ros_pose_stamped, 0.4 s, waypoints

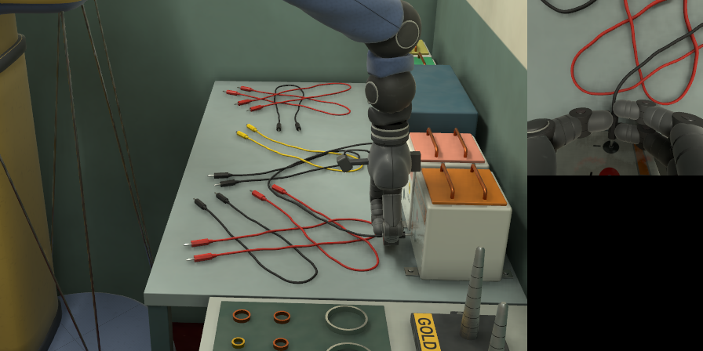R 765 -561 33, 6 0 -100, 0 100 0, 1, tips 0 -14 159, 15 7 160, -15 11 160. Base. Camera 604 -1704 682, -4 90 -43, 100 5 0
pose: {position: {x: 0.7646, y: -0.5614, z: 0.0329}, orientation: {x: 0.002, y: 1.000, z: -0.001, w: 0.028}}
gripper: {position: 0.0006}
thumb: {thumb_x: 0.0000, thumb_y: -0.0144, thumb_z: 0.1586}
index: {index_x: 0.0152, index_y: 0.0068, index_z: 0.1605}
middle: {middle_x: -0.0152, middle_y: 0.0106, middle_z: 0.1603}
base: {forward: 0.0000, left: 0.0000, turn_left: 0.000}

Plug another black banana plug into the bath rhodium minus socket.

pose: {position: {x: 0.7733, y: -0.5614, z: 0.0312}, orientation: {x: 0.001, y: 1.000, z: -0.001, w: 0.029}}
gripper: {position: 0.0000}
thumb: {thumb_x: 0.0000, thumb_y: 0.0011, thumb_z: 0.1491}
index: {index_x: 0.0152, index_y: -0.0070, index_z: 0.1525}
middle: {middle_x: -0.0152, middle_y: -0.0029, middle_z: 0.1526}
